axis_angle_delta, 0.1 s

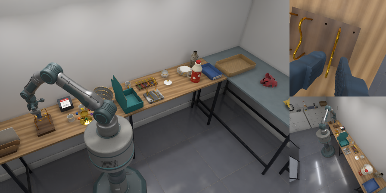R 264 573 971, 0 0 -100, -91 -41 0, 20. Base. Camera -983 -197 2283, 73 -4 -68, -7 -100 -1

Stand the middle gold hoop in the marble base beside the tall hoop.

position: 0.0 -0.1 -1.3
base: 0.0 0.0 0.0
